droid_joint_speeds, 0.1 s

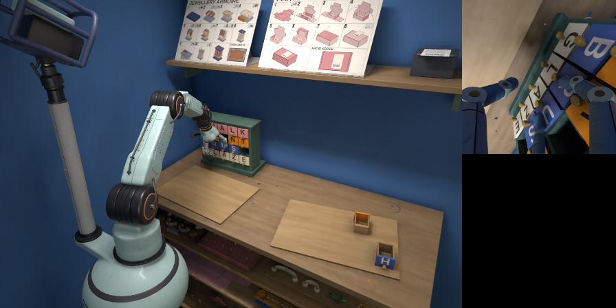R joints -20 46 70 -15 39 31, 674 211 146, 38 0 -93, 93 -3 38, 71, tips 0 -43 146, 38 20 147, -38 22 147. Torso joints 307. Base. Camera -456 -702 871, 72 52 -47, 56 -83 -6

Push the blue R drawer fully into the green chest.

[-0.07, -0.34, 0.58, -0.13, -0.22, 0.20, 0.49, 0.000, 0.000, 0.000, 0.000, 0.000, 0.000, 0.000, 0.000, 0.000, 0.000, 0.000, 0.000, 0.00]
